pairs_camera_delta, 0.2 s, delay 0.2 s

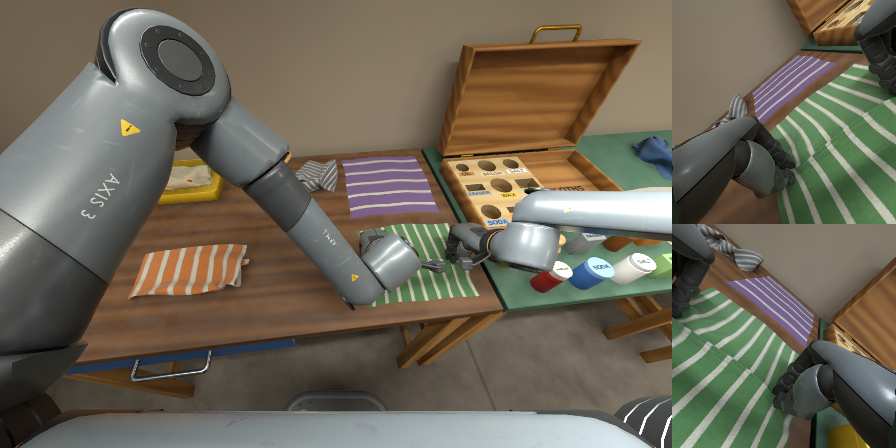R 288 78 635, 1 61 79, -10 -79 61, 0, tips 15 37 124, 24 48 124, 6 49 124, -13 48 121. L 99 92 627, 1 61 80, 8 79 -60, 0, tips 16 -37 123, 24 -50 125, 6 -49 124, -13 -47 121. Base. Head 0 52. Camera 1416, 0 -62 -79

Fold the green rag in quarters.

R: position x=+4 y=-11 z=-14 rotation rx=-2.4 ry=+0.1 rz=-0.6 thumb thumb_x=+6 thumb_y=+31 thumb_z=-14 index index_x=-2 index_y=-16 index_z=-8 middle middle_x=+0 middle_y=-7 middle_z=-4 ring ring_x=+0 ring_y=+0 ring_z=+0 | L: position x=-1 y=-12 z=-17 rotation rx=-2.9 ry=-0.3 rz=+0.2 thumb thumb_x=+4 thumb_y=-29 thumb_z=-12 index index_x=-1 index_y=+18 index_z=-8 middle middle_x=+0 middle_y=+8 middle_z=-4 ring ring_x=+0 ring_y=+0 ring_z=+0 | base forward=+0 left=+0 turn_left=+0.0 | head pan=+0.1 tilt=-0.1
